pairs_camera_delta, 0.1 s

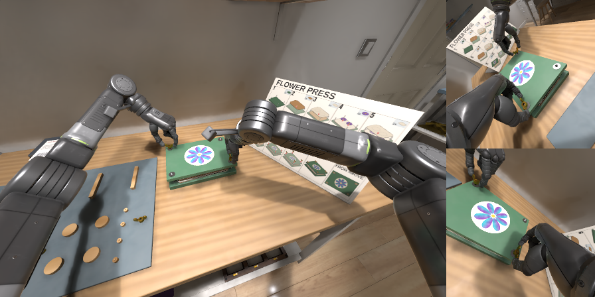R 28 26 513, -1 75 66, -26 -64 72, 19, tips 14 24 124, 16 71 125, 6 45 63, -10 43 56, -22 42 51. L -207 -18 564, 2 77 63, -100 -3 7, 19, tips 15 -23 124, 15 -70 125, 7 -45 62, -10 -43 55, -22 -42 51. Base. Head 0 30. Camera 437, 0 -76 -65

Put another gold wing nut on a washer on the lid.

R: position x=+0 y=+0 z=+0 rotation rx=+0.0 ry=+0.0 rz=-0.1 grip=+2 thumb thumb_x=+0 thumb_y=-2 thumb_z=+0 index index_x=+0 index_y=+1 index_z=+0 middle middle_x=+0 middle_y=+0 middle_z=+0 ring ring_x=+0 ring_y=+0 ring_z=+0 little little_x=+0 little_y=+0 little_z=+0 | L: position x=+0 y=-1 z=+0 rotation rx=-0.1 ry=-0.1 rz=+0.0 grip=+4 thumb thumb_x=+0 thumb_y=+2 thumb_z=+0 index index_x=+0 index_y=-2 index_z=+0 middle middle_x=+0 middle_y=+0 middle_z=+0 ring ring_x=+0 ring_y=+1 ring_z=+0 little little_x=+1 little_y=+1 little_z=+0 | base forward=+0 left=+0 turn_left=+0.0
